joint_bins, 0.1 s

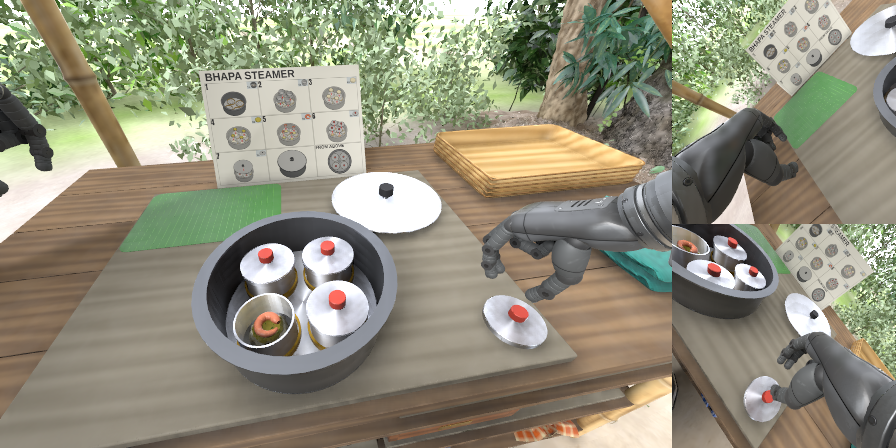R joints 110 69 -69 126 -84 77 -157, 425 -208 108, 0 0 -100, 79 61 0, 33, tips 15 23 124, 24 71 125, 6 71 125, -10 40 66, -21 39 60. L joints 154 74 -96 103 96 -97 30, 438 387 245, 0 0 -100, -100 0 0, 23, tips 15 -21 125, 15 -74 125, 6 -43 74, -10 -40 66, -21 -39 59. Torso joints 154. Base. Camera 190 6 382, 78 6 -63, 6 -100 -1

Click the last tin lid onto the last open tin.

123 133 127 130 126 124 124 88 128 128 128 128 128 128 128 128 128 128 128 128 128 128 128 128 128 128 128 128 128 128 61 128 128 128 128 128 128 128 128 128 128 128 128 128 128 128 128 128 128 128
